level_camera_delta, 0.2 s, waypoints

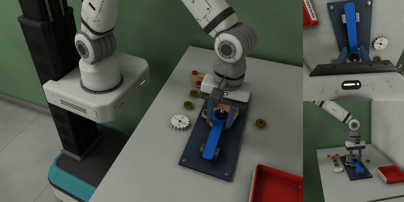R 172 496 502, 0 100 -1, -92 0 40, 40. Base. Camera 562, -1 65 76, 100 1 0

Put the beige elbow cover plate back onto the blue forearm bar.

R499475501500499500483 B500500500
